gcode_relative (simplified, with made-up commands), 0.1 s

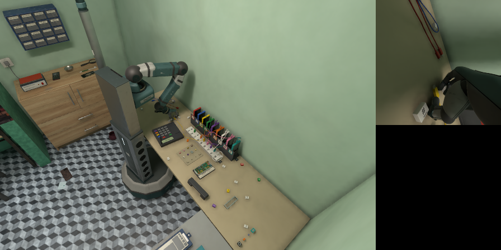R 310 -112 0, 4 -41 -91, 99 10 0, 11, tips 18 29 106, 18 65 108, 6 43 74. Base. Camera -541 -1028 1249, 51 46 -73, 68 -73 1

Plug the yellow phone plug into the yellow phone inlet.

G91 G1 X0.0 Y0.0 Z0.0 A0.0 B0.0 C0.0 S6.0
M100 (thumb) 0.0 5.1 0.0
M100 (index) 1.1 -5.5 0.0
